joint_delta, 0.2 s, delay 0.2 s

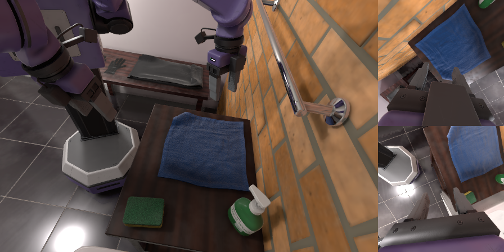R joints 113 -4 84 62 95 97 -106, 485 152 998, -6 29 -96, 62 76 19, 60. L joints 145 -12 -52 98 61 -73 -23, 472 490 985, 16 10 -98, 28 -96 -5, 60. Torso joints 632. Camera 823 219 1314, -58 29 -76, 34 94 10

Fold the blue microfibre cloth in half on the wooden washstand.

R383447522416488312818500 L361523522366547609634500
